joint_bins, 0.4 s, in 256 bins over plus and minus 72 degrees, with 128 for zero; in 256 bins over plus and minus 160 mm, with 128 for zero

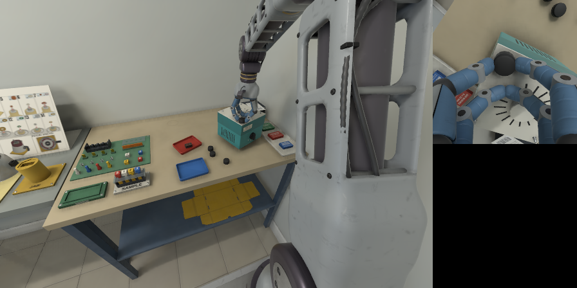R joints 15 25 94 0 61 -62, 852 -146 170, 0 0 -100, 69 72 0, 21, tips 19 -18 146, 18 19 146, -18 6 142, -18 -5 142. Torso joints 319. Base. Head -19 39. Camera 321 162 503, 74 -26 -63, -33 -94 0

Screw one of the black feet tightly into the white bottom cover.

129 125 133 128 126 216 13 128 128 128 128 128 128 128 128 128 128 128 128 128 128 128 128 128 128
